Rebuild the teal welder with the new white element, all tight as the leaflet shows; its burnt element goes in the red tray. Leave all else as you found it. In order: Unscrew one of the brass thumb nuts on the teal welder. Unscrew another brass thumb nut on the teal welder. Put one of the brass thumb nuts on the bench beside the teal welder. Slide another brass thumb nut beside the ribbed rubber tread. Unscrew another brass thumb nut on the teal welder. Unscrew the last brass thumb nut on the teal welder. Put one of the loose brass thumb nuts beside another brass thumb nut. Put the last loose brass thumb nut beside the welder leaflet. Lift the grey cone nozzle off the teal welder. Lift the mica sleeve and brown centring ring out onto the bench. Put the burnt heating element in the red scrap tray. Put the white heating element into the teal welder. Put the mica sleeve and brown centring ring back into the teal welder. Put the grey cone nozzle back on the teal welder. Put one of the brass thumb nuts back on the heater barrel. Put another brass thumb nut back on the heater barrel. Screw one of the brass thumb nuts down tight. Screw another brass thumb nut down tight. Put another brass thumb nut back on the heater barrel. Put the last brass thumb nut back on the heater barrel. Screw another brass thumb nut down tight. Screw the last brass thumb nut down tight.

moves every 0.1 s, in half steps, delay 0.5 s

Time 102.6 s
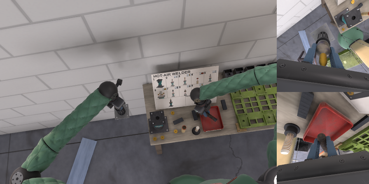C567 R567889359537588470563501578020e647760367 L435801350501600500579500438037e354748253

hold
R501512499
R503528500
R503536500
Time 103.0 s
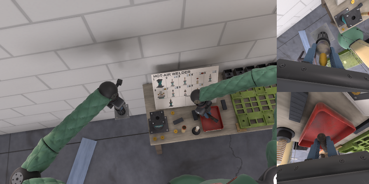C567 R570894359539587469562500578020e645765367 L435801350500600500579500438037e354748253

R501536501
R503528500e476520503
R501518499
R500508500
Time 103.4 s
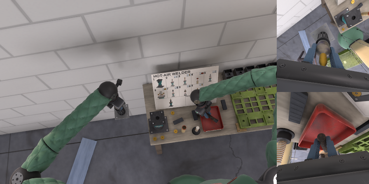C567 R570896359539587469562500578020e645766367 L435801350501600500579500438037e354748253

R501500499500500500512
hold
hold
hold
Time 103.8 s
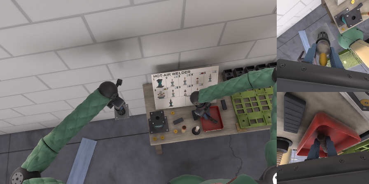C567 R570904359539587469562500578020e642770367 L435801350501600500579500438037e354748253

hold
hold
hold
hold
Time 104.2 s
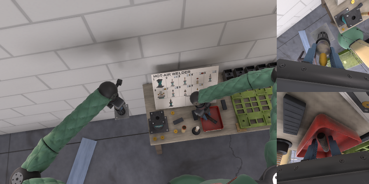C567 R570904359539586468562500578032e641771367 L435801350501600500579500438037e354748253

R499498499
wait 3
R503478497
R502456496
R496440496503500503500
R491432487507500507505e520464501
R477426475514500517500e533456497
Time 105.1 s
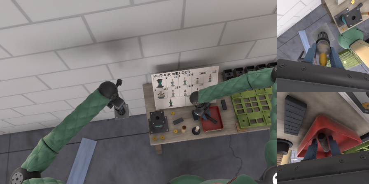C567 R569904359539586468562500578032e641771367 L435801350501600500579500438037e354748253

R462418462523500528504
R451420450527500535500
R446432441527500538500
R440454433527500535500
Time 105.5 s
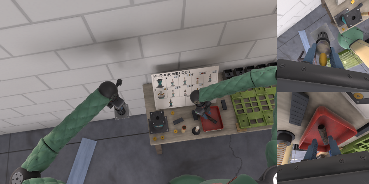C567 R569895359538588470562500578032e644767367 L435801350501600500579500438037e354748253

R442480429522500529500e497522497
R454504442512500519500
R472520461505500509500
R488518478
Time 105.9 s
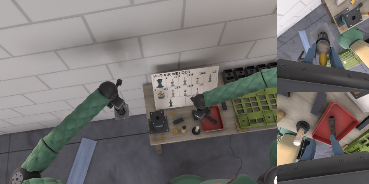C567 R560879351518597486562500578041e655758364 L435801350501600500579500438037e354748253

hold
hold
hold
hold
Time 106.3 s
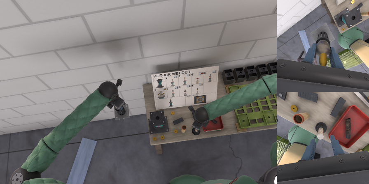C567 R549876338501600499562500578041e657761363 L435801350500600500579500438037e354748253

hold
hold
R504514502501500501500
R507530502
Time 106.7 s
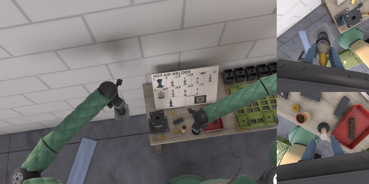C567 R548878336501600500562500578041e656764363 L435801350501600500579500438037e354748253

R506546500
R504554499500498500500e479528503
R503552497e477526505
R501538499e481520504
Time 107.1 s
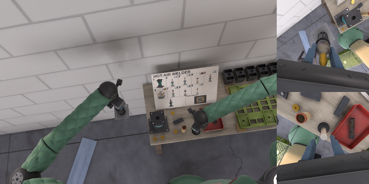C567 R548878336500600500562500578041e656764363 L435801350501600500579500438037e354748253

R500518497
R500504497
hold
R501498499500500500470
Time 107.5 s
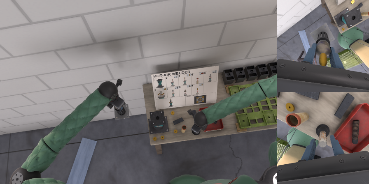C567 R549889337500600500562500579041e654769362 L435801350500600500579500438037e354748253

hold
hold
hold
hold
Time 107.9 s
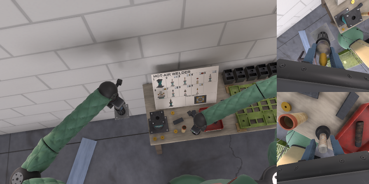C567 R549893337500600500562500579041e653771362 L435801350501600500579500438037e354748253

hold
R503482497
R501464499
R499446499
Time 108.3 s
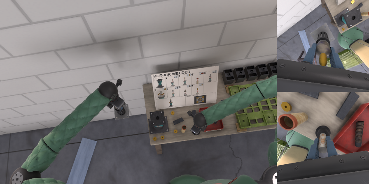C567 R548893337500600500562500579020e653772362 L435801350501600500579500438037e354748253

R494436500e501468507
R473424500e481462518
R447416505e461460528
R432412509e447466531
R429418509500500500500e441466530
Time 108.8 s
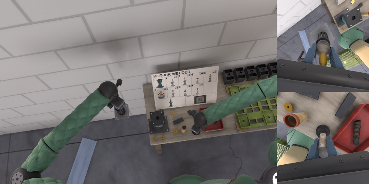C567 R548888337500600500562500579020e654770362 L435801350501600500579500438037e354748253

R425418507e437462532
R423418509e432464530
R422420510e427466527
R418422511e423468526
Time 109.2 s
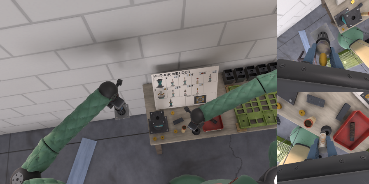C567 R541872338500600500562500579020e651762365 L436801350500600500579500438037e354748253

R415428514e417472522
R415438514e417476520
R407442518e413476518
R405456518e410484515
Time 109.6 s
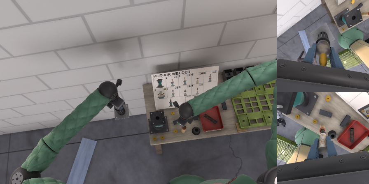C567 R524855341500600500562500579020e639754371 L435801350501600500579500438037e354748253

R410488518
R423518517
R457536510
R489534502
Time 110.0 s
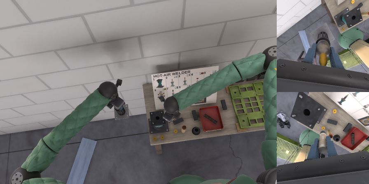C567 R505840344500600500562500579020e623747377 L435801350501600500579500438037e354748253

R504522499
R507506499
hold
R503498497
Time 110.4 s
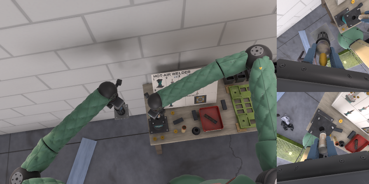C567 R487840348500600500562500579020e605747379 L435801350501600500579500438037e354748253

hold
hold
hold
hold
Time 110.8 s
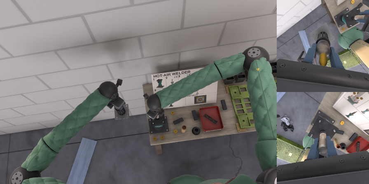C567 R486844349500600500562500579020e603750379 L435801350500600500579500438037e354748253

R504504499
R503512497
R503516497
R503514497
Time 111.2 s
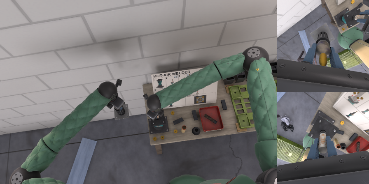C567 R486844349500600500562500579020e603750379 L435801350501600500579500438037e354748253

R503508497
hold
hold
hold
